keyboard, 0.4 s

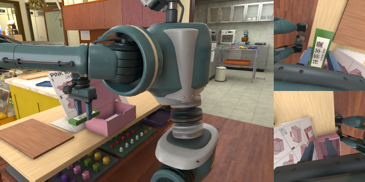R -60 209 1033, -3 100 -6, 83 -1 -55, 35. L -219 316 708, -1 100 -1, -85 0 53, 45. Base. Camera 430, -1 29 96, 100 2 0

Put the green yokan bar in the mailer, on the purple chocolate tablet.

L> d63 f5 w101 e2 x2
